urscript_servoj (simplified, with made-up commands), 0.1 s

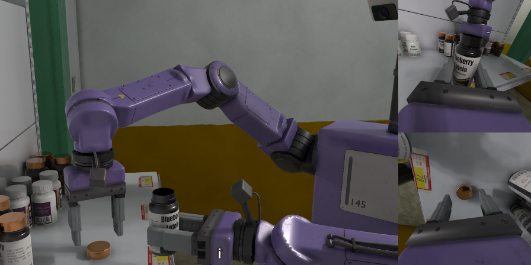R joints 138 26 15 61 120 97 -96, 601 -389 1144, 0 0 -100, 91 -42 0, 64. L joints 86 5 92 74 18 0 67, 576 -257 1180, 35 -94 0, -94 -35 0, 47. Torso joints 788. Camera 1013 134 1475, -79 -57 -22, -59 81 1
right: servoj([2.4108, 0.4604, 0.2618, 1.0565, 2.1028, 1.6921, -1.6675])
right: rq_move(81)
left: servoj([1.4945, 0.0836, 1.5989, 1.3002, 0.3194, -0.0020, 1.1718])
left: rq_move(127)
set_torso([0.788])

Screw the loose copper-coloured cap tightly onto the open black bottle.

right: servoj([2.3917, 0.4806, 0.2715, 1.0919, 2.1050, 1.6306, -1.6257])
left: servoj([1.4941, 0.0844, 1.5998, 1.3015, 0.3188, -0.0014, 1.1712])
left: rq_move(148)
